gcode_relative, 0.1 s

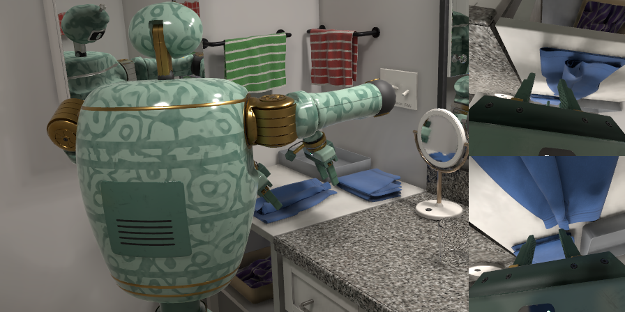R 531 -329 921, 28 -27 -92, 80 60 7, 47. L 335 -182 919, 37 -45 -81, 82 57 6, 46. Base. Camera -1190 -440 1508, 93 22 -28, 21 -98 -7

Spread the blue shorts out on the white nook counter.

T1 G91 G1 X-4.8 Y0.5 Z8.3 A-0.3 B0.5 C0.6 S47.0
T2 G91 G1 X0.1 Y-0.7 Z6.4 A-0.1 B0.6 C-0.1 S46.4
